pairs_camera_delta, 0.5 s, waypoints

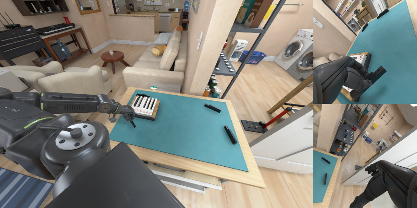R 473 -72 99, 0 70 72, 67 -53 52, 81, tips 13 -10 103, 18 89 104, 3 90 105, -11 90 102, -24 88 86. L -159 91 638, -1 70 71, -83 39 -39, 7, tips 13 -30 105, 18 -49 106, 3 -49 105, -11 -48 102, -23 -44 92. Base. Head 42 46. Camera 1434, 0 -69 -72

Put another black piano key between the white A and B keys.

R: position x=+0 y=+0 z=+0 rotation rx=+0.1 ry=+0.0 rz=+0.0 | L: position x=+0 y=-12 z=-13 rotation rx=+0.5 ry=+0.8 rz=+0.1 grip=-7 thumb thumb_x=+0 thumb_y=-14 thumb_z=-5 index index_x=-1 index_y=+8 index_z=-3 middle middle_x=+0 middle_y=+3 middle_z=-1 ring ring_x=+1 ring_y=+2 ring_z=-1 | base forward=+0 left=+0 turn_left=+0.1
